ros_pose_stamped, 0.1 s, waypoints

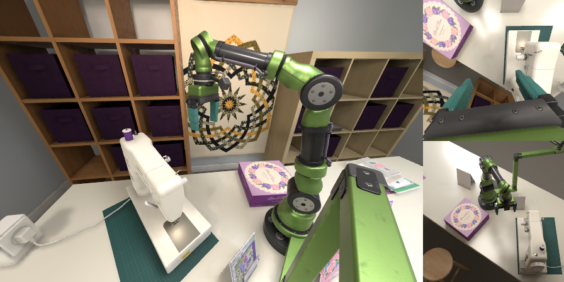R 337 73 403, 0 0 -100, 0 100 0, 94. Camera 36 428 575, 54 -70 -47, -79 -61 0
pose: {position: {x: 0.3370, y: 0.0731, z: 0.4032}, orientation: {x: 0.000, y: 1.000, z: 0.000, w: 0.000}}
gripper: {position: 0.0940}

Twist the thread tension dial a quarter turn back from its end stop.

pose: {position: {x: 0.3296, y: 0.0683, z: 0.3653}, orientation: {x: 0.113, y: 0.982, z: 0.113, w: -0.098}}
gripper: {position: 0.0520}
